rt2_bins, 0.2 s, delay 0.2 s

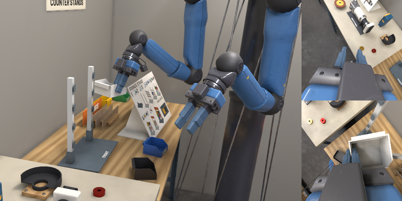R 423 -216 335, 47 15 -87, 29 -96 -1, 7. L 476 271 373, 71 10 -70, 14 -99 0, 32. Base. Camera 1023 878 695, -55 -78 -30, -83 55 8

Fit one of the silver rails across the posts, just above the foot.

0 128 128 128 128 128 128 255 128 128 128 128 128 128 167 124 124 122
